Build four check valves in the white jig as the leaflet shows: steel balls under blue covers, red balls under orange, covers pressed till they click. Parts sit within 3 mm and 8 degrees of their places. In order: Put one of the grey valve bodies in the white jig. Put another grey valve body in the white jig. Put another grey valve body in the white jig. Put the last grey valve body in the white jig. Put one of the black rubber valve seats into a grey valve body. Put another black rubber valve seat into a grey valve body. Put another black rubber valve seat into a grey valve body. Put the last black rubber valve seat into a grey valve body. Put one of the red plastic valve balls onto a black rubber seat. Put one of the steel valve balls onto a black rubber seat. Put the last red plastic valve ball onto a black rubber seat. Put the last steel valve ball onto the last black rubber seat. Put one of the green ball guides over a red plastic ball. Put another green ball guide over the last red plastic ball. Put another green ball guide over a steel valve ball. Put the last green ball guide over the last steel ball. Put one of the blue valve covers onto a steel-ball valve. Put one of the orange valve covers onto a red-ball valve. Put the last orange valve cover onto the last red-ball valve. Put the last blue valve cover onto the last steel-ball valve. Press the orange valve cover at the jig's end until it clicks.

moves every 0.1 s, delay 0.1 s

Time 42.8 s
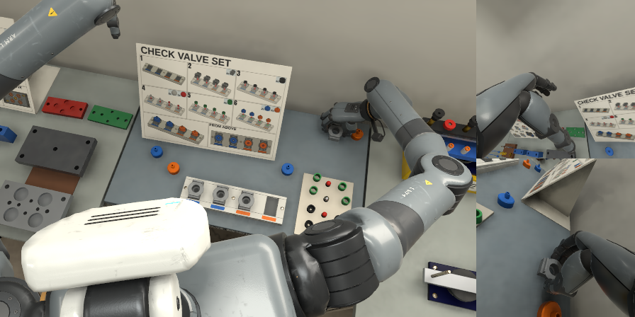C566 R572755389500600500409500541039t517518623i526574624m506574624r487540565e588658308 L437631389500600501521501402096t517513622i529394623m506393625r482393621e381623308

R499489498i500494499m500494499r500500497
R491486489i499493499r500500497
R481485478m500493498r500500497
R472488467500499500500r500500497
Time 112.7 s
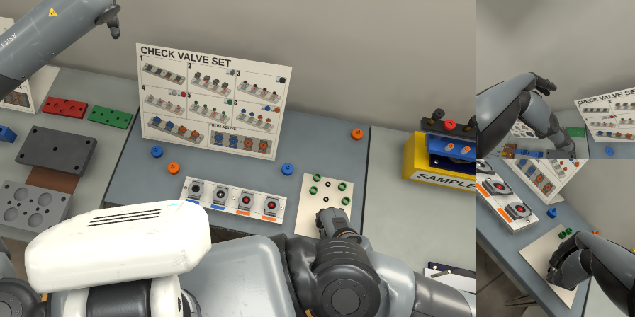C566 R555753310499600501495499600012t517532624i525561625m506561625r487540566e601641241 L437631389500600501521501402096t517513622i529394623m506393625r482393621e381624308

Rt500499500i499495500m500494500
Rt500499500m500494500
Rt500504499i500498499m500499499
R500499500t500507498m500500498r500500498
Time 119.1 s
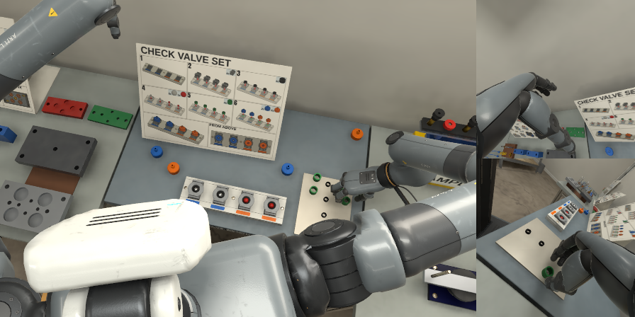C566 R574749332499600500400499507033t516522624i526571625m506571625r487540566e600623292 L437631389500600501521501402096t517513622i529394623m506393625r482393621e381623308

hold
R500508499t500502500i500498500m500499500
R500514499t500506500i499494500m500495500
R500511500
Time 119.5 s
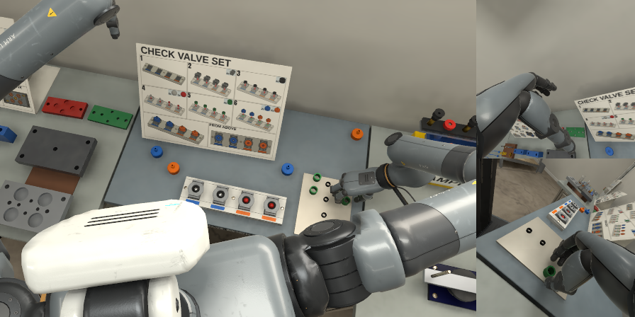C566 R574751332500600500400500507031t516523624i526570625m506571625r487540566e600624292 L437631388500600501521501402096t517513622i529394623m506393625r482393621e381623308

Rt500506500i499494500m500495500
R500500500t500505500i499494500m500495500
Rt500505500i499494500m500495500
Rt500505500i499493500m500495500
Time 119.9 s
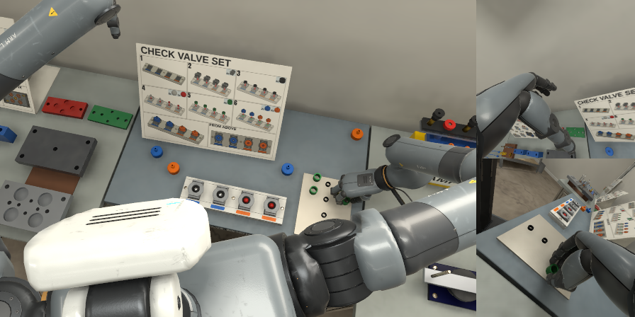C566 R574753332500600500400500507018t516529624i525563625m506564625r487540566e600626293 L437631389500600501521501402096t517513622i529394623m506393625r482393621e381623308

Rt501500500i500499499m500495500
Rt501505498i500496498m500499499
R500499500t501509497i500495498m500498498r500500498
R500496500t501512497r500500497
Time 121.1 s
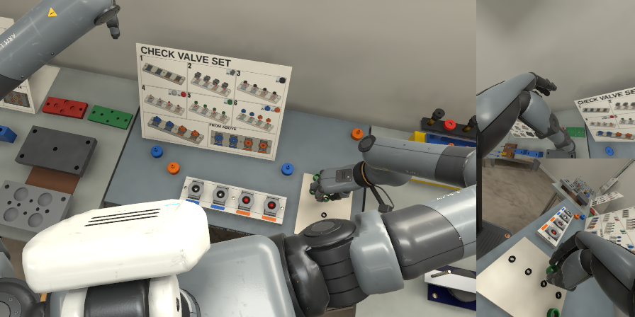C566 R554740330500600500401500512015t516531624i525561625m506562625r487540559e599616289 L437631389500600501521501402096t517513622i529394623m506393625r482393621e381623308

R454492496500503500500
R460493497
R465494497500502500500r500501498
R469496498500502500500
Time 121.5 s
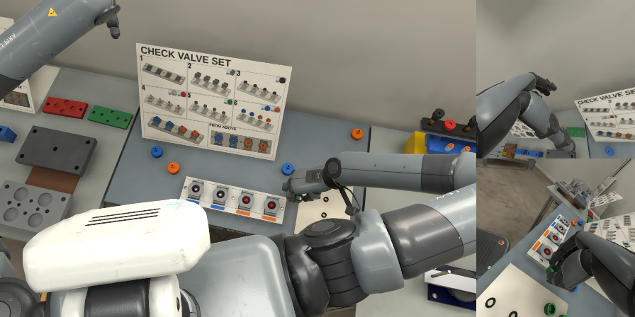C566 R536737329500600500401500515015t516531624i525561625m506562625r487541558e599617289 L437631389500600501521501402096t517513622i529394623m506393625r482393621e381623308

R472501498500502500500
R474507498500502500500
R476509498501502501500
R483512498
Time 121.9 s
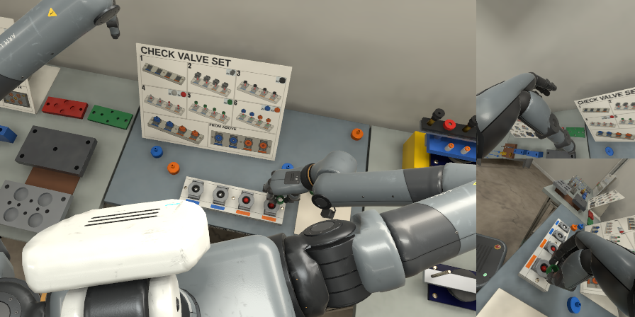C566 R523737328499600500402499518015t516531624i525561625m506562625r487542556e600623292 L437631389500600501521501402096t517513622i529394623m506393625r482393621e381623308

R492514499501501500500
R498509500
hold
R500500501
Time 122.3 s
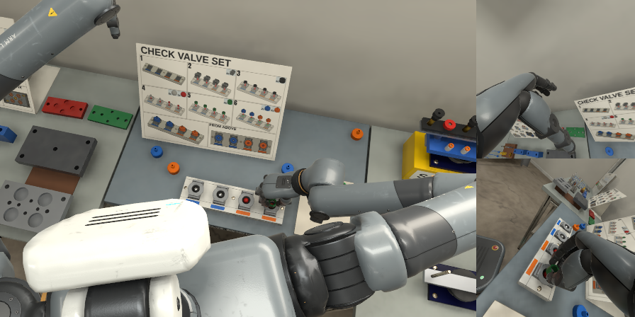C566 R519742327499600500402499519015t516531624i525561625m506562625r487542556e600632293 L437631389500600501521501402096t517513622i529394623m506393625r482393621e381623308

hold
R500501500
R500505500500501500500
R500509500
R500509499
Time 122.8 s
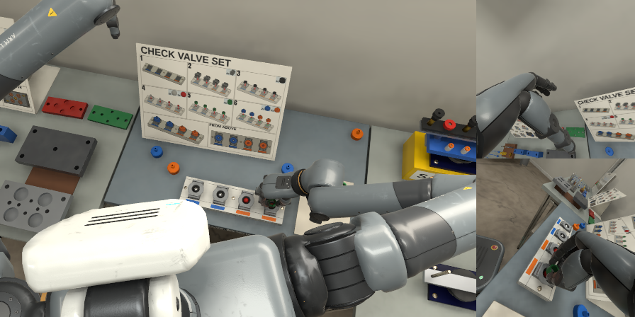C566 R519743327499600501402499520015t516531624i525561625m506562625r486542556e600633292 L437631389500600501521501402096t517513622i529394623m506393625r482393621e381623308

R499506500
R500505500
R500504500
R500503500
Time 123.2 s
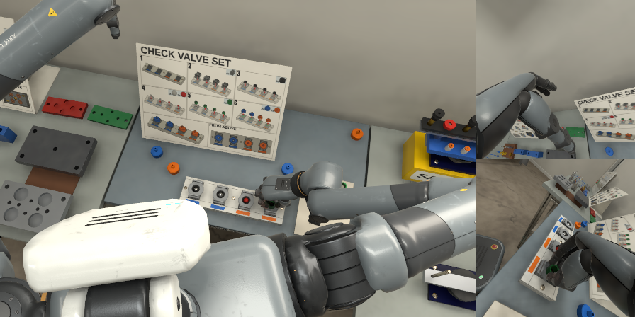C566 R519746327499600501402499520015t516531624i525561625m506562625r487542556e600636292 L437631389500600501521501402096t517513622i529394623m506393625r482393621e381623308

hold
hold
R500500499500499500500t500507498i500495498m500498499r500501500
Rt500502500i500498500m500499500r500501500
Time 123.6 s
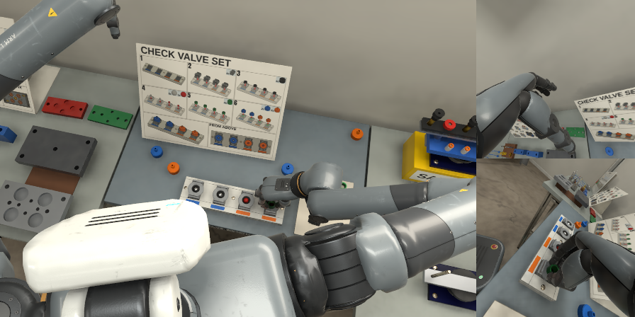C566 R519746327499600501402499520015t516531624i525561625m506562625r486542556e600637293 L437631389500600501521501402096t517513622i529394623m506393625r482393621e381623308

R500500500t500499500i500501500m500501500r500499500
R500499500500501500500t501499500i500502500r500499500
R500496500t501498500i500502500m500502500
R500492501t500498500i500503500m500503500
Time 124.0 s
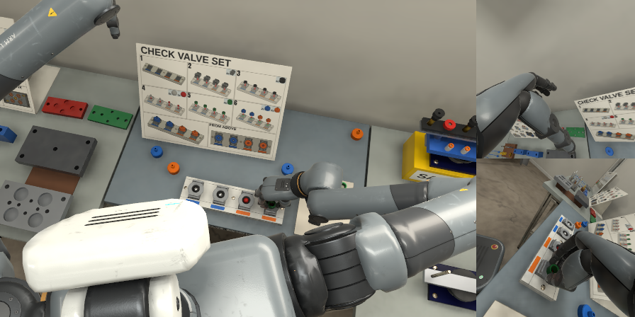C566 R519746327499600501402499520018t516529624i525563625m506563625r487542556e600636293 L437631389500600501521501402096t517513622i529394623m506393625r482393621e381623308

R503489510t500495500i501507500m500506500r500500502
R507489520t500494500i501509500m500507500r500499505
R511493531i501507500r500498506
R515499539i500503500r500498506
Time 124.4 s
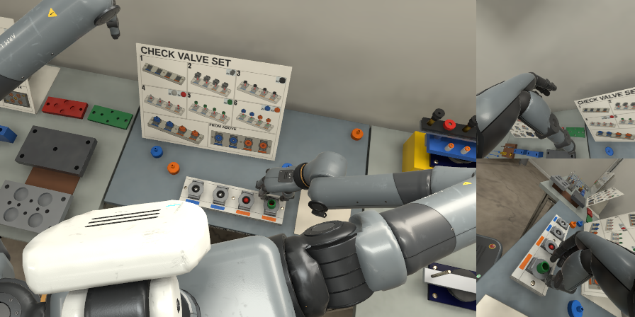C566 R521742333499600501402499520030t517524624i526570625m506570625r487541559e599631295 L437631388500600501521501402096t517513622i529394623m506393625r482393621e381623308

R522501538i500500499r500500506
R529502530r500500504
R535501511
R540502492r500500501
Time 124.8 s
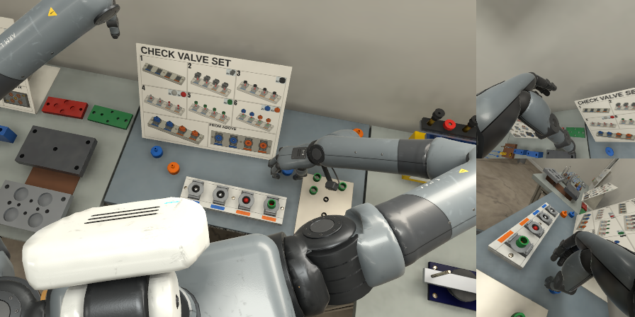C566 R532743348499600501402499520033t517522624i526571625m506571625r487540566e597629300 L437631389500600501521501402096t517513622i529394623m506393625r482393621e381623308

R540505483
R536508482
R526511487
R515512494
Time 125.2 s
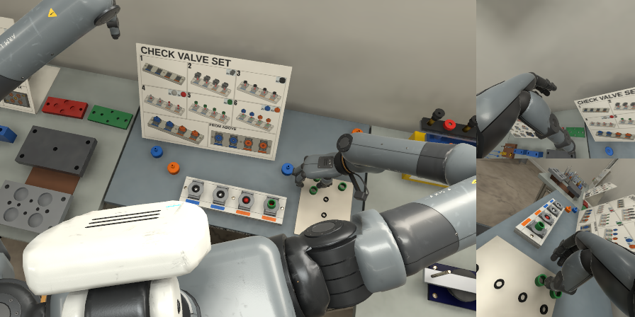C566 R549746341500600501402499520033t517522624i526571625m506571625r487540566e599625294 L437631388500600501520501402096t517513622i529394623m506393625r482393621e381623308

R506508498
hold
R500500499
hold
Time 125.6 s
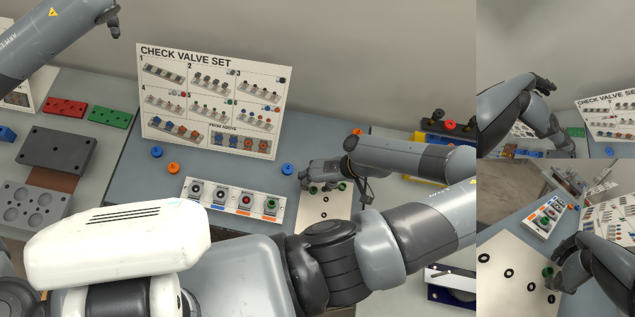C566 R551749340500600500402500520033t517522624i526571625m506571625r487540566e599627294 L437631389500600501521501402096t517513622i529394623m506393625r482393621e381623308

R500501500t500504500i500498500m500497500
R500507500t500507500i500495500m500495500
R499513500m500495500
R500511500t500506500i500495500m500494500
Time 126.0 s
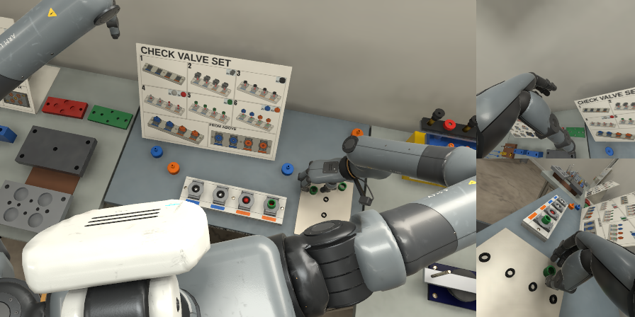C566 R551751340500600500402500520025t517526624i525568625m506568625r487540566e599628294 L437631389500600501521501402096t517513622i529394623m506393625r482393621e381623308

Rt500506500i500495500m500494500
R500500499t500506500i500495500m500494500
Rt500504500i500495500m500494500
Rt501504499i500499500m500498499
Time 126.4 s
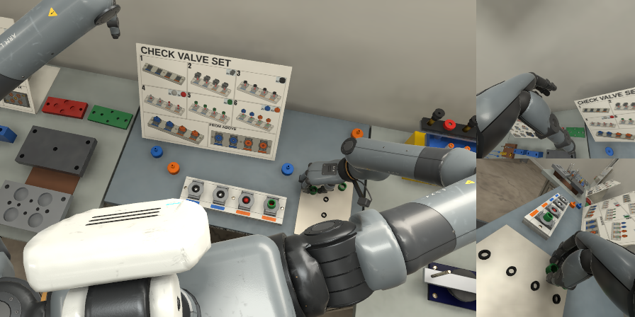C566 R551753340500600500402500520016t516531625i525564625m506562625r487540566e599630295 L437631389500600501521501402096t517513622i529394623m506393625r482393621e381623308

Rt501509497i500498499m500497498r500500498
Rt501511497i500498499r500500497
Rt501511497i500494498m500495498
R500495500m500494498r500500497
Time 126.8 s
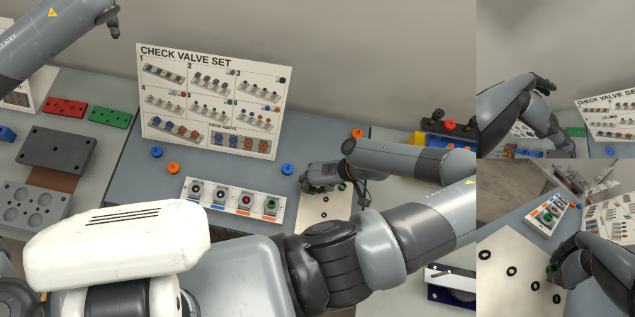C566 R551753340500600500402500520015t517532624i525565625m506563625r487540564e599630295 L437631389500600501521501402096t517513622i529394623m506393625r482393621e381623308

R499490500r500500497
R491483499
R482479496r500500497
R469481494
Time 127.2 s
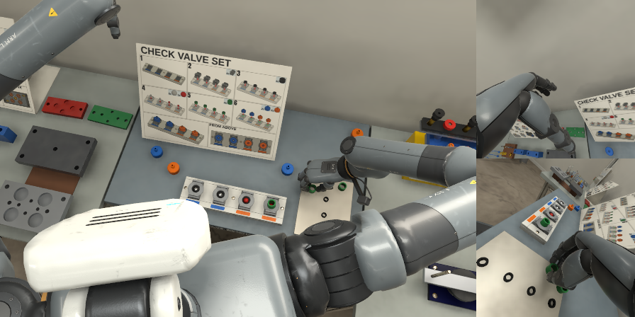C566 R549747340500600500402500520014t517532624i525564625m506562625r487540561e599627294 L437631389500600501521501402096t517513622i529394623m506393625r482393621e381623308

R459487492
R457491492t500510497r500501498
R461494493
R463495494
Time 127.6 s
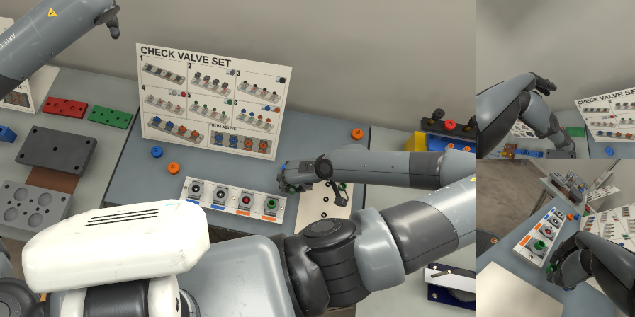C566 R532742337500600500402500520014t517532624i525564625m506562625r487541559e599624294 L437631389500600501521501402096t517513622i529394623m506393625r482393621e381623308

R460495493r500501498
R457495492
R457496492
R458499493
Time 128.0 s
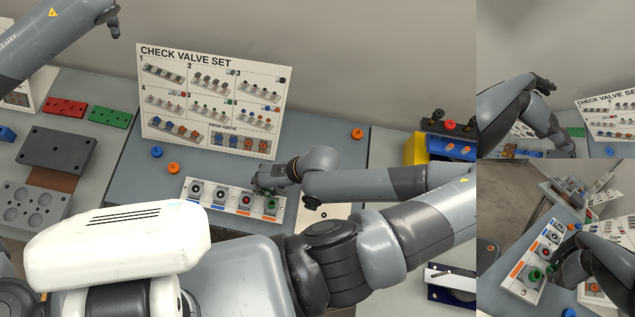C566 R514739333499600500402499520014t516532624i525564625m506562625r487542556e599632297 L437631389500600501521501402096t517513622i529394623m506393625r482393621e381623308

R468505495
R480509497
R491508499
hold
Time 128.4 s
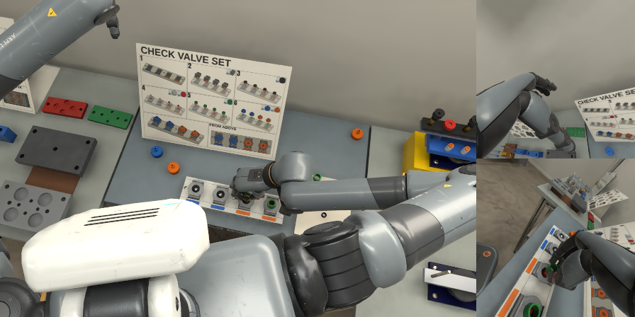C566 R502741331499600500402499520014t516532624i525564625m506562625r487542556e597645298 L437631389500600501521501402096t517513622i529394623m506393625r482393621e381623308

hold
hold
R500505500
R501509500
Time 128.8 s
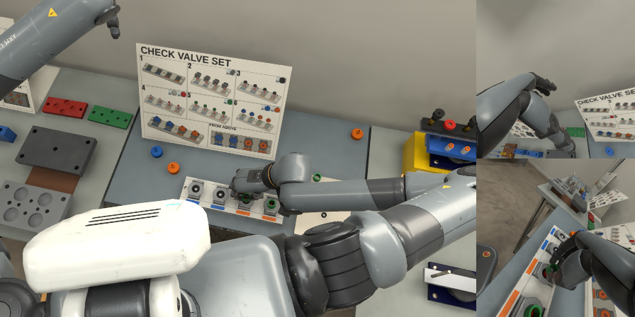C566 R502742331499600501402499520014t516532624i525564625m506562625r487542556e597647298 L437631389500600501521501402096t517513622i529394623m506393625r482393621e381623308

R501509499
R500506499
R500505500
R500504500
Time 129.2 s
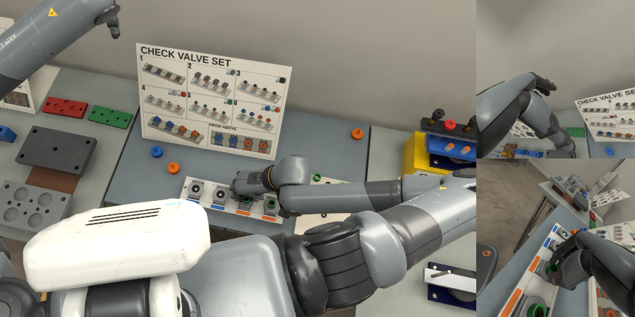C566 R502745331499600501402499520014t516532624i525564625m506562625r487542556e596649298 L437631389500600501521501402096t517513622i529394623m506393625r482393621e381623308

hold
R500501500t502510498r500501500
hold
hold
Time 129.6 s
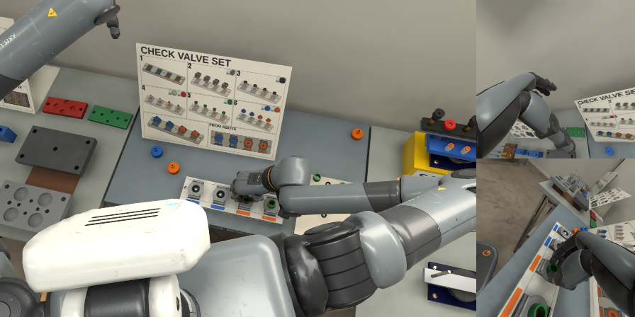C566 R502746331499600501402499520014t516532624i525564625m506562625r486542556e596650298 L437631389500600501521501402096t517513622i529394623m506393625r482393621e381623308

hold
R500500500500499500500t501507498i500497499m500496498
Rt500502500i500499500m500499500
Rt500499500i500501500m500501500
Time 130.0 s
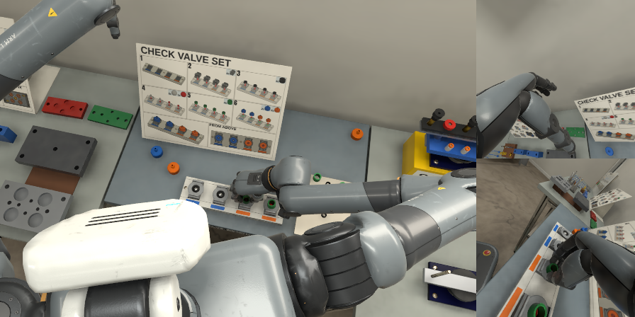C566 R502746331499600501402499519015t517532624i525564625m506562625r486543556e596650299 L437631389500600501521501402096t517513622i529394623m506393625r482393621e381623308

R500499500500501500500t500499500i500502500m500502500
R500496500t500498500i500502500m500502500
R501491499t500498500i500503500m500503500
R504482501500499500500t500492499i501506500m500506500r500499502
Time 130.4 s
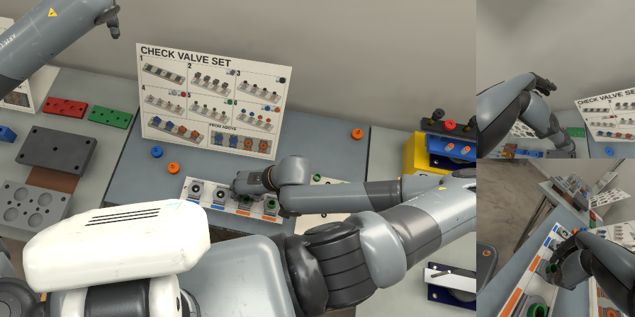C566 R502746331499600501402499520018t517530625i525566625m506564625r486543556e596649298 L437631389500600501521501402096t517513622i529394623m506393625r482393621e381623308

R510477504t500492499i501507500m500507500r500499505
R523482509500498500500t500494499i500504500r500499505
R536491513500497500500i500501500r500499505
R542500515500497500500i500499500r500499505
